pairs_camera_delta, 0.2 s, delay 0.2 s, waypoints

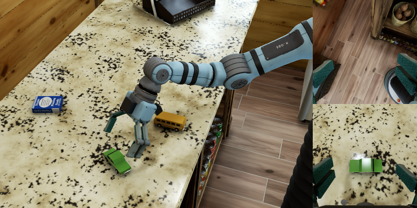R -103 111 1122, -46 86 21, -60 -47 65, 120. L 310 372 718, -43 75 51, -6 -59 81, 120. Camera 1841, 0 -76 -65

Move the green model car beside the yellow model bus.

R: position x=-2 y=+6 z=+2 rotation rx=+0.0 ry=+0.0 rz=+0.2 | L: position x=+0 y=+0 z=+0
